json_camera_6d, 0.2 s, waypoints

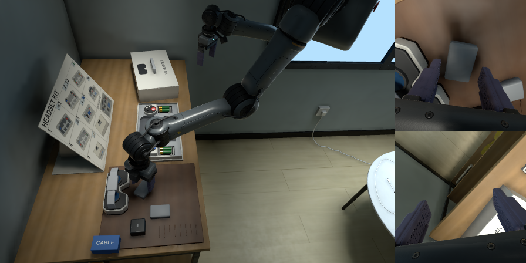R 43 -356 1263, -8 68 73, -55 58 -60, 94. L -195 185 932, -8 68 73, 90 36 -24, 58. Base. Camera 882, 8 -68 -73
{"right": {"position": [0.043, -0.356, 1.263], "rotation": [0.829, 0.454, -0.327, -0.554, 0.581, -0.596], "gripper": 0.094}, "left": {"position": [-0.195, 0.185, 0.932], "rotation": [0.427, -0.641, 0.638, 0.901, 0.362, -0.239], "gripper": 0.058}, "base": [0.000, 0.000, 0.000]}

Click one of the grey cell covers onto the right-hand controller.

{"right": {"position": [0.043, -0.356, 1.263], "rotation": [0.828, 0.454, -0.328, -0.554, 0.581, -0.596], "gripper": 0.094}, "left": {"position": [-0.196, 0.194, 0.940], "rotation": [0.428, -0.640, 0.638, 0.900, 0.363, -0.240], "gripper": 0.058}, "base": [0.000, 0.000, 0.000]}
